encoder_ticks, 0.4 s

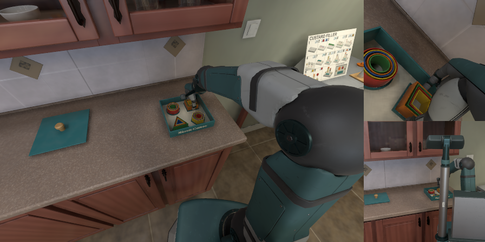R joints -20 7 112 24 -5, 544 194 946, 2 -5 -100, 91 41 0, 37, tips 15 11 125, 15 82 125, 6 43 72. Torso joints 478. Base. Head 6 50. Camera 17 181 1426, 64 7 -76, 11 -99 0
1815,2130,3319,2319,1992,37,15,11,125,15,82,125,6,43,72,478,0,0,2048,2117,2613

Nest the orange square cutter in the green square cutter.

1809,2109,3295,2365,1993,31,15,15,125,15,77,125,6,43,74,478,0,0,2048,2117,2613
